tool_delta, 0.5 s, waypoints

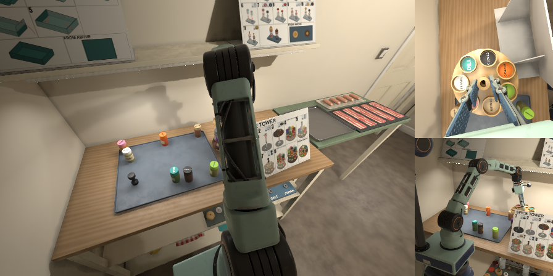R 124 487 701, 23 97 13, 51 -1 -86, 31. Base. Head -20 43. Camera 1577, 0 68 73, 100 0 0

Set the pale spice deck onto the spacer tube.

R496501513501500497491 B500500500 E500500
